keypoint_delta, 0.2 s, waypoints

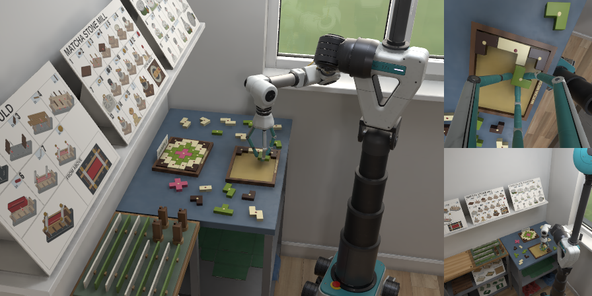R 160 1276 1875, 0 100 -1, 90 0 -43, 27, tips 0 -20 199, 17 10 199, -17 9 200. Base. Camera 2198, 0 55 83, 100 0 0

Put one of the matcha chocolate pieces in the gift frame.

R498501498514500494488500507t500503499i496497498m504498499 B500500500
